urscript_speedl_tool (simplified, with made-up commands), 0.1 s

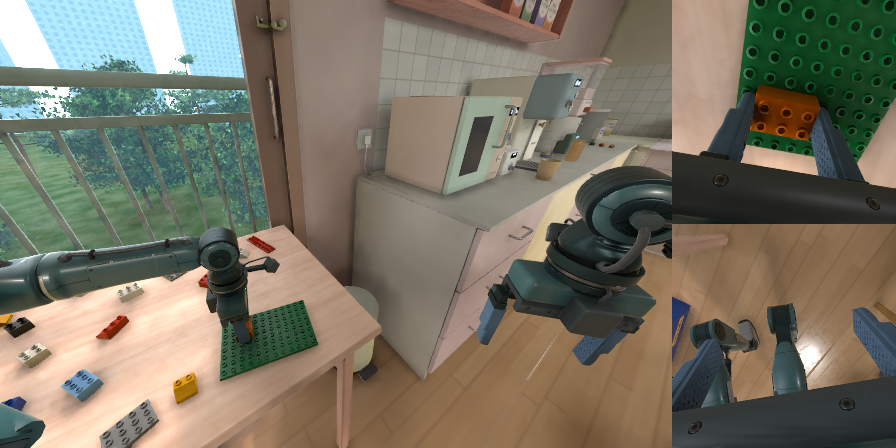R 272 294 190, 0 100 0, 97 0 -23, 110. L -204 437 322, 0 100 0, 37 0 -93, 46. Base. Head 14 29. Camera 461, 0 49 87, 100 0 0

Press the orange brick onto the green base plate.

right: speedl(in_tool([0.000, 0.000, 0.000, 0.00, 0.00, 0.00]), a=5)
right: rq_move(0)
left: speedl(in_tool([0.003, -0.009, -0.010, 0.00, 0.00, 0.00]), a=5)
left: rq_move(113)
set_base([0.000, 0.000, 0.00])
set_head([0.00, 0.00])
